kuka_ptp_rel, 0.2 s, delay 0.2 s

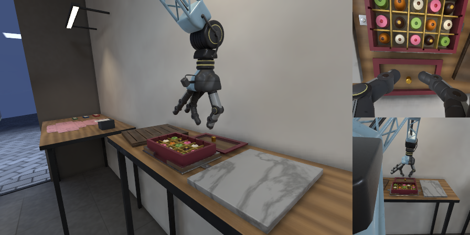R joints 46 45 27 93 -19 49 -96, 703 -302 103, 0 9 -100, 11 99 9, 34, tips 0 -34 176, 30 125 157, 0 24 178, -30 124 157. Torso joints 570. Camera 221 -690 232, 66 73 -18, 73 -68 -6

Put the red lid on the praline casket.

PTP_REL {A1 -1.14, A2 1.26, A3 -0.57, A4 -1.98, A5 -0.45, A6 0.68, A7 0.49}
GRIP(27.2)
SET_thumb({thumb_x 0.0, thumb_y 1.8, thumb_z 1.7})
SET_index({index_x 0.0, index_y 1.0, index_z -2.0})
SET_middle({middle_x 0.0, middle_y 10.8, middle_z 3.0})
SET_ring({ring_x 0.0, ring_y 3.0, ring_z -2.0})
